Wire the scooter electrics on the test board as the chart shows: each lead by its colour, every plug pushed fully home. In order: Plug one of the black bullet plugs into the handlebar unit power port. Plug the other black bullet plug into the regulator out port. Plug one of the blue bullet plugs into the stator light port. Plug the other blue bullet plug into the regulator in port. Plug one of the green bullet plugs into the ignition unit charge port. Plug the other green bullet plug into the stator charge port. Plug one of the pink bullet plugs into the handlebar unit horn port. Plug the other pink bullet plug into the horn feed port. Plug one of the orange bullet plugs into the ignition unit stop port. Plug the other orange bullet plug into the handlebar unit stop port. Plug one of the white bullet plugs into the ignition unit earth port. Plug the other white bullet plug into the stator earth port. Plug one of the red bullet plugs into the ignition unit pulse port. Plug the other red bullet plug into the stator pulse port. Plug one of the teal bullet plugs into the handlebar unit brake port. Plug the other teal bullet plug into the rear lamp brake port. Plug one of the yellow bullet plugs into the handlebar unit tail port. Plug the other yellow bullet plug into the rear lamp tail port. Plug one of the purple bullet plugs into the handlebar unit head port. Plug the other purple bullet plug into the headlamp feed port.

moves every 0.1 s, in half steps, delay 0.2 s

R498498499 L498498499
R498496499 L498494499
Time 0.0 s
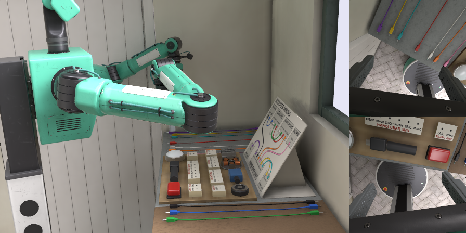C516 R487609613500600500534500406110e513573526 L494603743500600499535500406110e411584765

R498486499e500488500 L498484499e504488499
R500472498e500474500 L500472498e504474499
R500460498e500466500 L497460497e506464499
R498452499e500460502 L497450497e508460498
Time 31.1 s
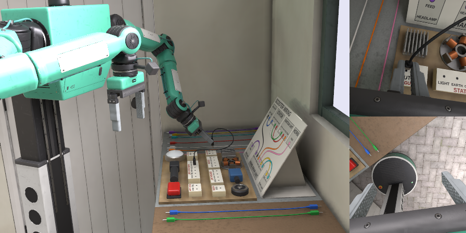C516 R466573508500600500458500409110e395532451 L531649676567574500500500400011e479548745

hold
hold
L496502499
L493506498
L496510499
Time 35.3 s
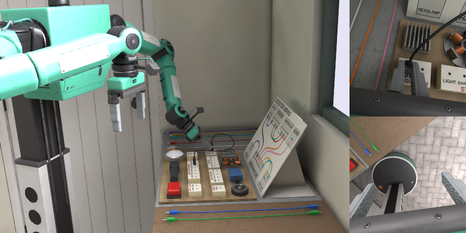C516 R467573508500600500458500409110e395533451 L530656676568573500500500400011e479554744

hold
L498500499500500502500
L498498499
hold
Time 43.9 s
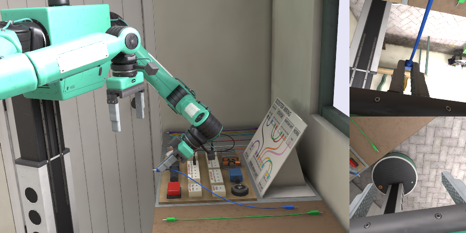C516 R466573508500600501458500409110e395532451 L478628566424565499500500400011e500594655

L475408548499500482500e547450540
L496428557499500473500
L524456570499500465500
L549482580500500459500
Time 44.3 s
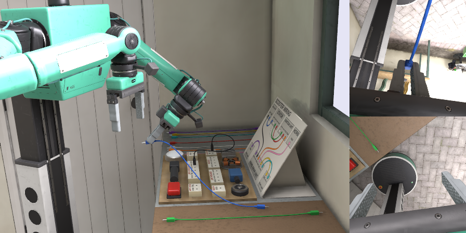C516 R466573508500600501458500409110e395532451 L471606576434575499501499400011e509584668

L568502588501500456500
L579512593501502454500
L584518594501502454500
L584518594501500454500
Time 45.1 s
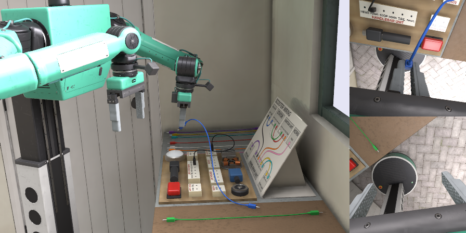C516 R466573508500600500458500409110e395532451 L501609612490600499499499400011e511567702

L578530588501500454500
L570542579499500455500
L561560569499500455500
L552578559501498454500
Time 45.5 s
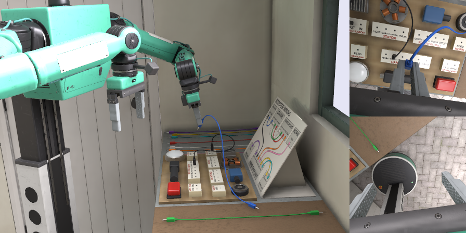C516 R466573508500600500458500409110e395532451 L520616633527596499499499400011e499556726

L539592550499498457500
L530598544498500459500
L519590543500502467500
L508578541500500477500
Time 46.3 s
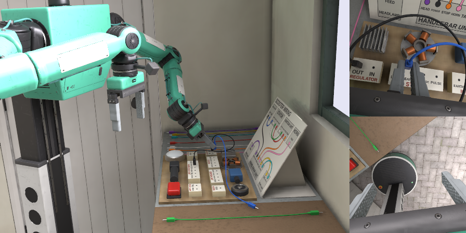C516 R466573508500600500458500409110e395532451 L531647653565576499499500400011e487562735

hold
hold
hold
hold
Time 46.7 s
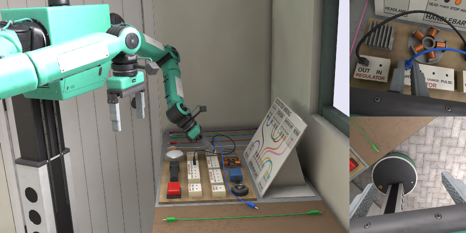C516 R466573508500600500458500409110e395532451 L531650656565576499499499400011e485561736

hold
L497500497
hold
L498498499
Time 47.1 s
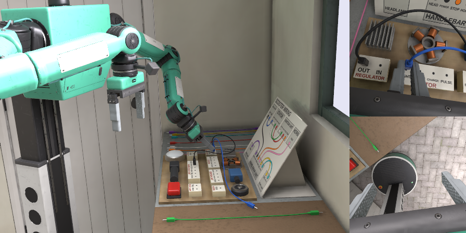C516 R466573508500600500458500409110e395532451 L531650656565576499499499400011e485561736

hold
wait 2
L499504502
L499508502
L496510501
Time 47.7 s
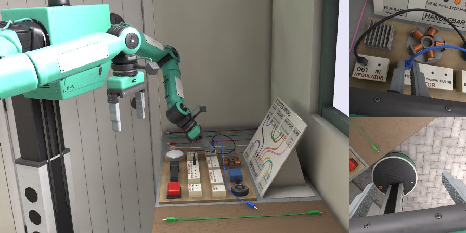C516 R466573508500600500458500409110e395532451 L530650655565576499499499400011e485562736

L496510501
L498510500
L498508500
L498508500
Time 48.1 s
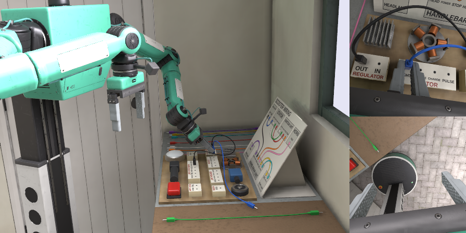C516 R466573508500600500458500409110e395532451 L530653655565576499499499400011e485563735

L498510500
L498510500
L498512500
L498512500e506504492
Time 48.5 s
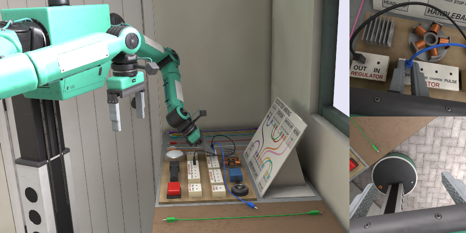C516 R466573508500600500458500409110e395532451 L530655655565576499499499400011e485564735

L498514500
L498516500
L498518500
L498518500
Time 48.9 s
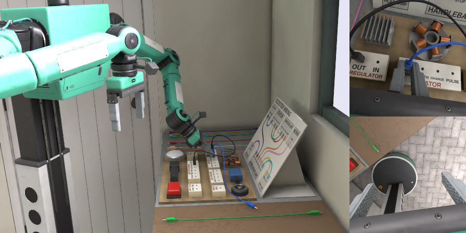C516 R466573508500600500458500409110e395532451 L530657655566575499499500400011e485565734

L498500500500500500500
hold
hold
hold
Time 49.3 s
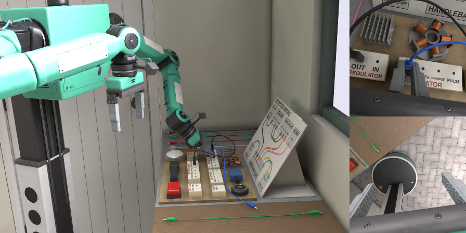C516 R466573508500600500458500409110e395532451 L530657655566575499499500400011e485566733

hold
hold
L498498500500500502500
L498496500
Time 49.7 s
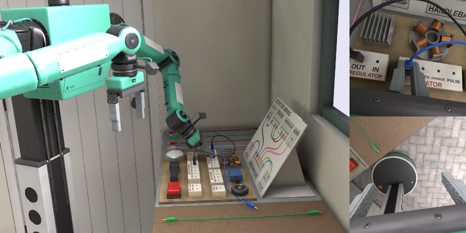C516 R466573508500600500458500409110e395532451 L530657655566575499499500400011e485565734

hold
hold
hold
L498496500500500500514
L498496500500500500507
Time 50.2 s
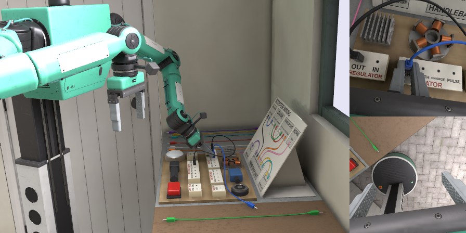C516 R466573508500600500458500409110e395532451 L530657655565576499499500400011e485565734

hold
hold
L496496501
L490488501
L484478500
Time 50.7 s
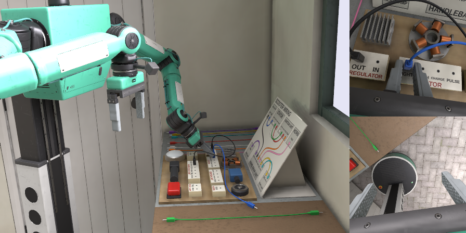C516 R466573508500600500458500409110e395532451 L530656655565576499499500400018e485565734

L477466500502502500500
L474452494506510500500
L474440488513520501500
L481430480521534501506
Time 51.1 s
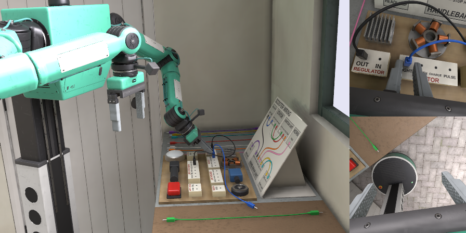C516 R466573508500600500458500409110e395532451 L527651655565576499498501400018e485561736

L487424472529546501500
L494422467535556501500
L497422464539562500500
L498422461539564498500e524464496
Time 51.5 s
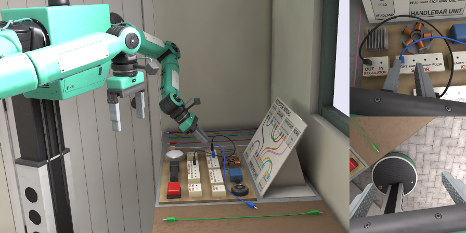C516 R466573508500600500458500409110e395532451 L523636650563577494469518406024e487554738

L500424459539566498500
L505434453538566497500
L511450446538566495500
L519468435537566493500
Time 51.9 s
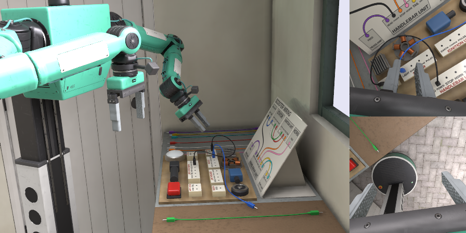C516 R466573508500600500458500409110e395532451 L524619642559579487431541440024e492547737

L525484428535568491500
L528492423534568489500e548514447
L531496420534568487500e552510437
L531496418533568485500e550508438
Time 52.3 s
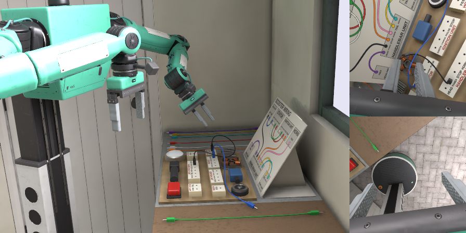C516 R466573508500600500458500409110e395532451 L528614627555581479417555493024e501550728

L529498418531568484500e548502436
L529498420531566482500
L530500422530566480500
L528510425530568480500
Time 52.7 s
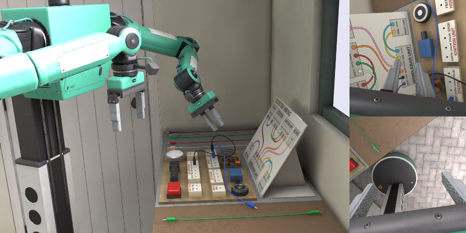C516 R466573508500600500458500409110e395532451 L535614612552581472430559540024e509550718

L526522430530568478500
L520536439527566477500
L516552449527566475500
L513564453526568473500e523500443
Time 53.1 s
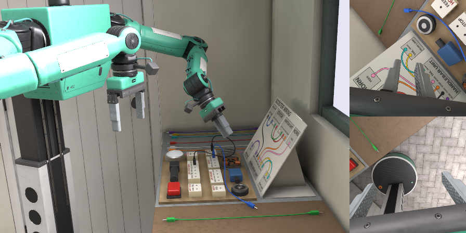C516 R466573508500600500458500409110e395532451 L541616595548580465470553579024e517549705

L511570454526568471500
L512572456524566471500
L512572456523564469500
L513570455523562467500
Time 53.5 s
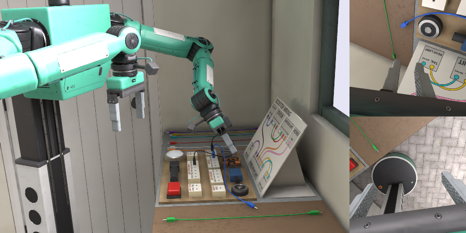C516 R466573508500600500458500409110e395532451 L545632583543579456530534589024e523550690

L512570456519558470500
L513564460516548473500
L513556468512536481500
L511542477507522488500
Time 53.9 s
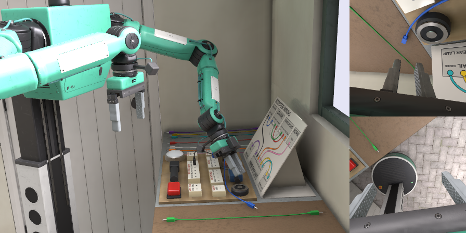C516 R466573508500600500458500409110e395532451 L548646574540577450568512572024e525552679

L509526485502510493500
L504514493501504498500
hold
hold
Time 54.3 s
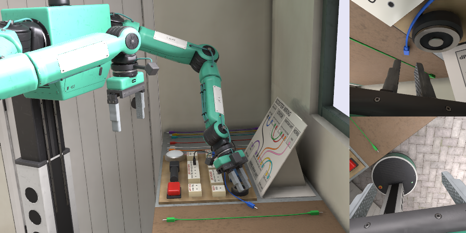C516 R466573508500600500458500409110e395532451 L551656568538576447581500558024e525556669

L499498502
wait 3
L499498504
hold
hold
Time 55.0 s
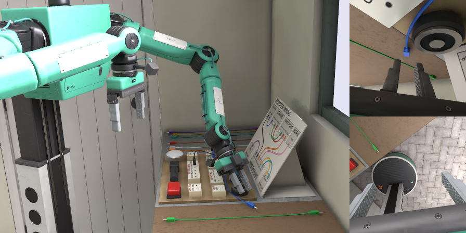C516 R466573508500600500458500409110e395532451 L551657567538576447581500558024e525556669

hold
L494502500500490502500
L492506494503480503500
L500516484502480501500
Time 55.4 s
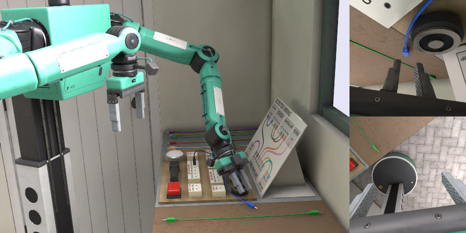C516 R466573508500600500458500409110e395532451 L551657568538576447581500558024e525556669

L511526479502486501500
L515532480502492501500
L514528482
L508522490
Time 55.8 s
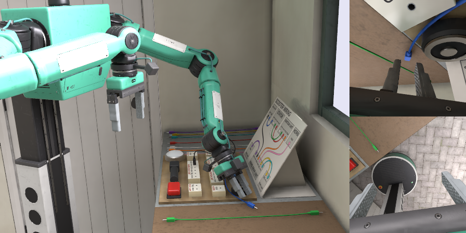C516 R466573508500600500458500409110e395532451 L552661564543578454573500568024e524560663

L503514497
L502508500
L500504502
L499504502
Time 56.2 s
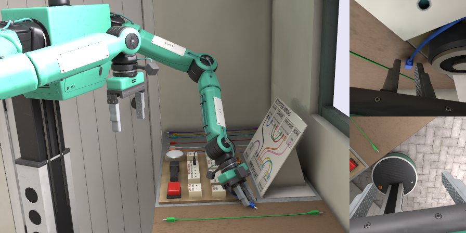C516 R466573508500600500458500409110e395532451 L554666561543578455572500569024e522563658

L499504502
hold
hold
L499504502500500500476
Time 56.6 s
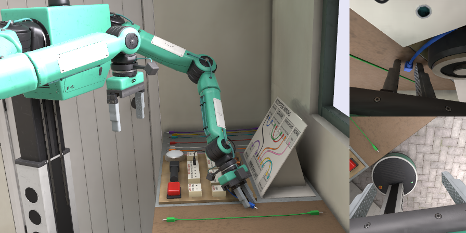C516 R466573508500600500458500409110e395532451 L554667561543578454572500569024e522564657

hold
hold
hold
hold
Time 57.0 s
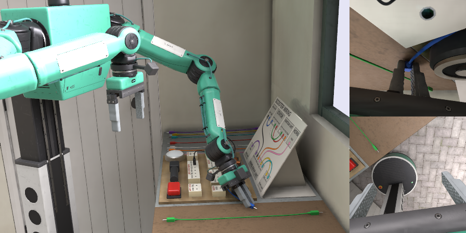C516 R466573508500600500458500409110e395532451 L554667561543578454573500569011e522564657

hold
L500494506
L498486509500498500500
L494470510497492505500
L493458514493484512500
L492452518489472521500
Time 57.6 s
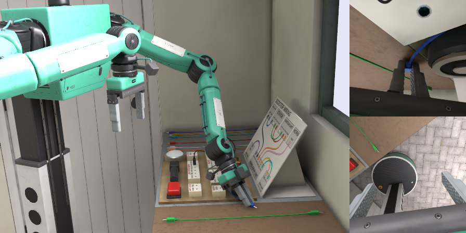C516 R466573508500600500458500409110e395532451 L554665562543578455572501570011e523562660

L492454525485458529500
L494454526480446536500
L497458528477438541500
L497460528478434543500
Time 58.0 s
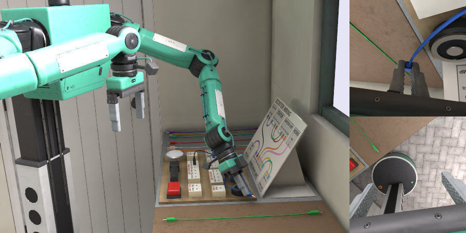C516 R466573508500600500458500409110e395532451 L553655566541581458550519585011e524559668

L497460528479432540500
L497460528483430539500e498498523
L494460526483430537500e497498521
L496460526484430535500
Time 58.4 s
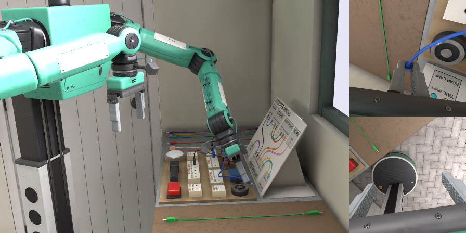C516 R466573508500600500458500409110e395532451 L552648571535586463502539592011e523559675

L496460526486428534500
L497460528486426534500
L495460528487426532500
L497460528489426532500e499498513
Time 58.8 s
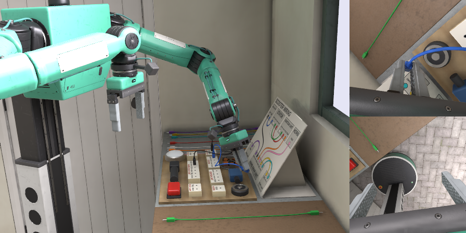C516 R466573508500600500458500409110e395532451 L552639576529591470445541573011e522559680

L496460526491424529500e500496508
L496460526493424529500e500498506
L495460528494424526500e498500507
L495460528494422524500e500498506
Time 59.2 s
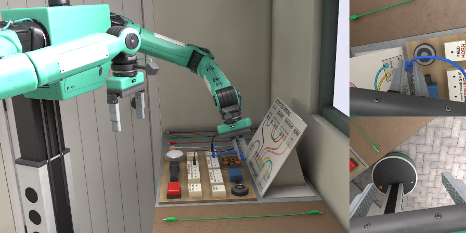C516 R466573508500600500458500409110e395532451 L551630582521595478405525520011e521559685

L497460528496422524500
L497460528497422521500
L497460528499420521500
L496466532501420518500
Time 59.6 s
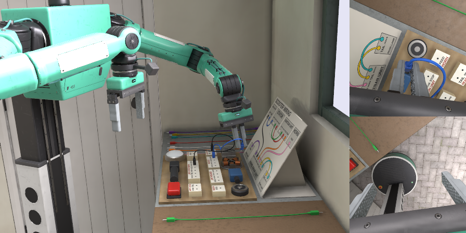C516 R466573508500600500458500409110e395532451 L551621588514598485408507463011e521558687

L496472540502420518500
L494482557504420516500e494496524
L490490577503422514500
L490496598505430511500
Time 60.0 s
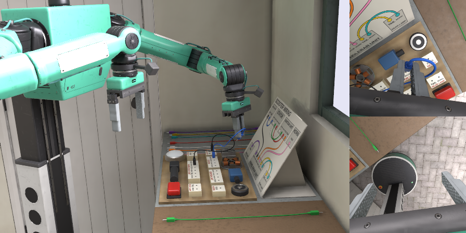C516 R466573508500600500458500409110e395532451 L550615596507599492445497417011e520558691

L490498614506440509500
L488498623503456505500
L487498627502472501500
L487500627502488491500
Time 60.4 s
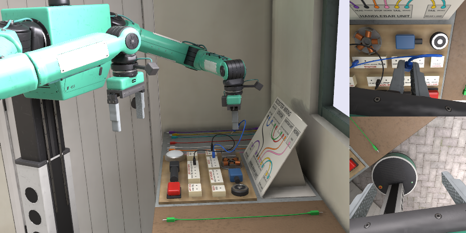C516 R466573508500600500458500409110e395532451 L549614617502600499491499400011e513556708

L484500626502496483500e440448604
L477502619501500473500
L466506610499500465500
L458524593500500461500
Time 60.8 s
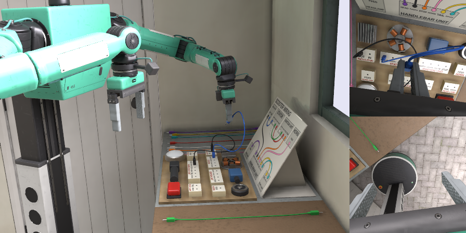C516 R466573508500600500458500409110e395532451 L546614645511599500500500400011e499545732

L455544573501500456500
L457570552501500454500
L466590535499500457500
L475598523499502463500
